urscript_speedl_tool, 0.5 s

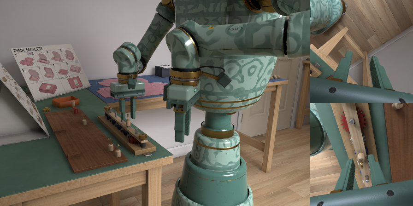R -91 317 938, 0 100 -1, -88 0 -47, 26. L 66 249 613, -1 100 1, -36 0 -93, 35. Base. Camera 403, 0 28 96, 100 -1 0

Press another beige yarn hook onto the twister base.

speedl(in_tool([0.006, 0.005, -0.048, 0.00, 0.00, 0.00]), a=5) # right
rq_move(194) # right
speedl(in_tool([0.000, 0.000, 0.000, 0.00, 0.00, 0.00]), a=5) # left
rq_move(174) # left
set_base([0.000, 0.000, 0.000])
